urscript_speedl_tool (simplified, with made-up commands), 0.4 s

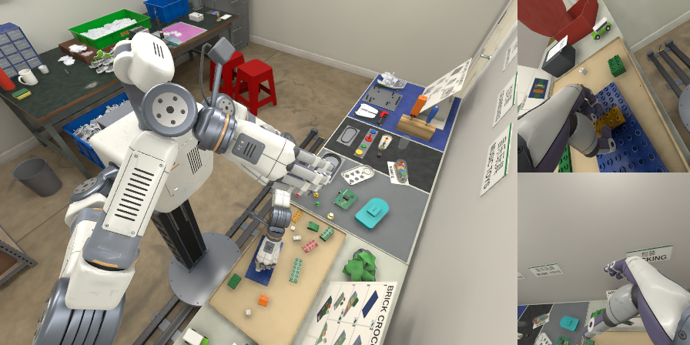R 72 327 320, 61 62 50, 66 -4 -75, 96, tips 15 -12 123, 21 106 124, 4 106 125, -13 107 122, -28 104 102. L 16 1027 400, -1 100 1, 40 -1 91, 13, tips 17 -27 106, 17 -66 107, 6 -43 73, -10 -40 65, -21 -39 59. Base. Camera 1052, 0 77 64, 100 0 0

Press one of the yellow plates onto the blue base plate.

right: speedl(in_tool([0.000, 0.000, 0.000, 0.00, 0.00, 0.00]), a=5)
right: rq_move(0)
right: set_thumb([0.000, 0.000, 0.000])
right: set_index([0.000, 0.000, 0.000])
right: set_middle([0.000, 0.000, 0.000])
right: set_ring([0.000, 0.000, 0.000])
right: set_little([0.000, 0.000, 0.000])
left: speedl(in_tool([-0.001, 0.001, 0.011, 0.00, -0.01, -0.01]), a=5)
left: rq_move(221)
left: set_thumb([0.001, -0.007, 0.002])
left: set_index([0.001, 0.012, 0.002])
left: set_middle([0.000, 0.000, 0.000])
left: set_ring([0.000, 0.000, 0.000])
left: set_little([-0.001, -0.002, 0.000])
set_base([0.000, 0.000, 0.000])
